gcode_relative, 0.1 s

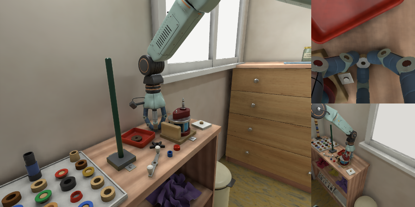R 530 -215 15, -1 0 -100, 39 -92 -1, 13, tips 0 -14 146, 13 7 146, -13 7 146. Base. Camera 302 323 289, 37 -89 -28, -93 -37 -5

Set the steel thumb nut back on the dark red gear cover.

G91 G1 X0.0 Y0.0 Z4.8 A0.0 B0.0 C0.0 S0.0
